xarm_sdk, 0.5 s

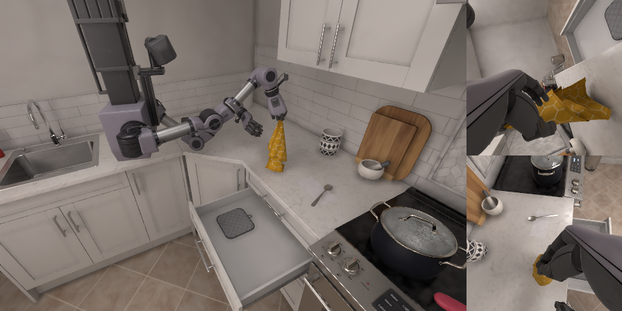R 728 -95 628, 37 55 -75, 11 -83 -55, 0, tips 14 42 125, 21 49 125, 5 52 126, -11 47 121, -28 48 109. L 649 19 490, 80 -40 -45, 45 89 1, 39, tips 15 -20 124, 23 -74 125, 5 -74 125, -13 -74 122, -34 -75 110. Base. Camera 316 -1072 1052, 14 83 -53, 98 -18 -3
right.set_servo_cartesian([727.6, -94.8, 627.6, -143.7, -21.3, -7.4])
right.set_gripper_position(0)
right.move_thumb(13.8, 42.0, 124.7)
right.move_index(20.5, 48.6, 125.1)
right.move_middle(5.0, 51.6, 126.4)
right.move_ring(-10.7, 46.7, 121.4)
right.move_little(-28.3, 47.9, 108.9)
left.set_servo_cartesian([649.1, 19.2, 490.3, 178.9, 63.0, 152.4])
left.set_gripper_position(345)
left.move_thumb(15.0, -20.0, 123.9)
left.move_index(22.9, -74.0, 125.1)
left.move_middle(5.0, -74.1, 125.1)
left.move_ring(-13.2, -74.3, 121.9)
left.move_little(-33.9, -74.9, 109.5)
base.move(0.0, 0.0, 0.0)

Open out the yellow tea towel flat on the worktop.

right.set_servo_cartesian([726.5, -95.8, 627.4, -143.4, -20.5, -8.6])
right.move_thumb(17.7, 64.5, 115.2)
right.move_index(19.5, 36.6, 119.9)
right.move_middle(5.0, 44.0, 122.6)
right.move_ring(-10.3, 46.9, 121.1)
right.move_little(-28.7, 47.8, 108.9)
left.set_servo_cartesian([648.1, 19.3, 490.4, 180.1, 63.0, 153.4])
left.set_gripper_position(344)
left.move_thumb(15.0, -19.8, 123.9)
left.move_index(22.5, -74.1, 125.1)
left.move_middle(5.0, -74.2, 125.1)
left.move_ring(-12.8, -74.4, 121.9)
left.move_little(-33.9, -75.1, 109.5)
base.move(0.0, -0.1, 0.0)
